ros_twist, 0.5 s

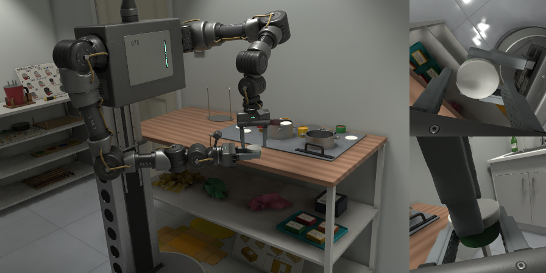R 476 136 932, 80 60 0, 60 -80 0, 44. L 470 133 963, 0 0 -100, -80 -61 0, 64. Base. Camera 1183 -969 1438, -61 72 -32, 77 63 -7

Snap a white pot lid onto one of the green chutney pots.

right_twist: {linear: {x: 0.000, y: 0.000, z: 0.000}, angular: {x: 0.00, y: 0.00, z: 0.00}}
right_gripper: {position: 0.039}
left_twist: {linear: {x: 0.001, y: 0.001, z: 0.001}, angular: {x: 0.00, y: 0.00, z: 0.00}}
left_gripper: {position: 0.064}
cmd_vel: {linear: {x: 0.000, y: 0.000}, angular: {z: 0.000}}
